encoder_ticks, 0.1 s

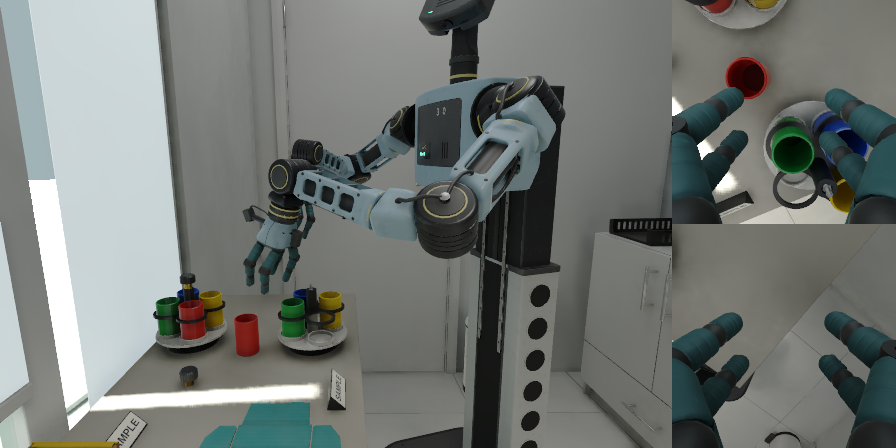R joints 28 58 -35 127 58 -90 116, 432 -219 193, 26 12 -96, 41 -91 0, 57, tips 19 -37 131, 19 37 131, -19 36 131, -19 -36 131. L joints 47 23 -54 94 -133 87 -79, 521 48 151, 22 -21 -95, -67 -75 1, 57, tips 19 37 131, 19 -36 131, -19 -37 131, -19 37 131. Torso joints 761. Base. Camera 587 844 411, -25 -95 -19, -97 26 -2
2364,2706,1655,3499,2708,1027,3367,57,19,-37,131,19,37,131,-19,36,131,-19,-36,131,2581,2304,1432,3113,539,3039,1148,57,19,37,131,19,-36,131,-19,-37,131,-19,37,131,761,0,0,2048

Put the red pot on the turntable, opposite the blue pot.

2364,2706,1655,3499,2709,1027,3367,57,19,-37,131,19,37,131,-19,36,131,-19,-36,131,2578,2282,1430,3049,482,3017,1247,57,19,36,131,19,-36,131,-19,-37,131,-19,37,131,761,0,0,2048
